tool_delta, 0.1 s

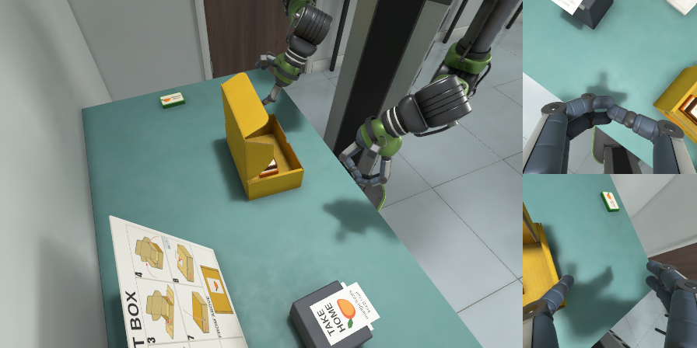R 13 561 792, -54 73 42, -2 -51 86, 102, tips 0 -61 146, 12 59 147, -12 59 147. L 233 559 425, -19 94 -28, -82 0 57, 0, tips 0 5 128, 12 -4 130, -12 -3 130. Base. Camera 714, 2 78 62, 100 -2 0

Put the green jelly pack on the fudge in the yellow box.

R530543534481485496501t500500500i500500500m500500500 L500500500t500499500i500501500m500501500 B500500500
